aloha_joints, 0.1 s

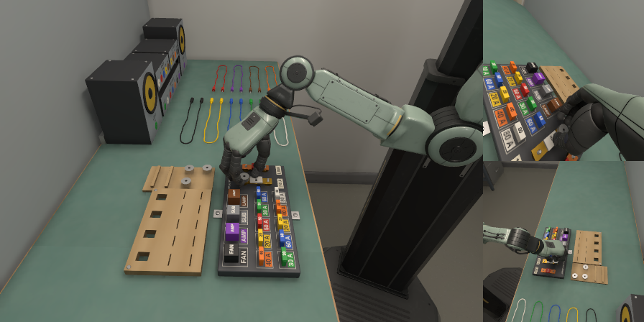R joints 87 5 105 26 -83 -44, 209 -469 57, 0 0 -100, 77 -64 0, 25, tips 20 34 148, 31 78 150, 8 78 150, -13 49 80. Torso joints 754. Base. Camera 693 -286 525, -72 -29 -63, -39 92 2
[1.517, 0.091, 1.825, 0.458, -1.457, -0.767, 0.22, 0.020, 0.034, 0.148, 0.031, 0.078, 0.150, 0.008, 0.078, 0.150, -0.013, 0.049, 0.080, 0.754, 0.000, 0.000, 0.000]

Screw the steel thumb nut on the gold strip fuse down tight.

[1.555, 0.144, 1.761, 0.540, -1.537, -0.939, 0.24, 0.021, 0.033, 0.148, 0.031, 0.079, 0.150, 0.008, 0.079, 0.150, -0.013, 0.049, 0.079, 0.754, 0.000, 0.000, 0.000]
